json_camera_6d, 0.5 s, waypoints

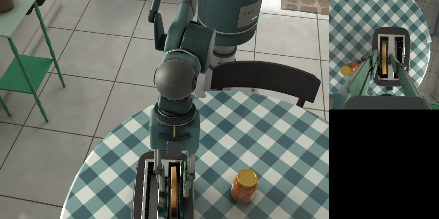R 24 182 932, 1 80 60, -100 -2 4, 46. Camera 1081, -2 -61 -79
{"arm": {"position": [0.024, 0.182, 0.932], "rotation": [-0.042, 0.600, -0.799, -0.999, -0.020, 0.037], "gripper": 0.046}}

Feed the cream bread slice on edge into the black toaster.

{"arm": {"position": [0.026, 0.150, 0.906], "rotation": [-0.042, 0.590, -0.806, -0.999, -0.020, 0.038], "gripper": 0.068}}
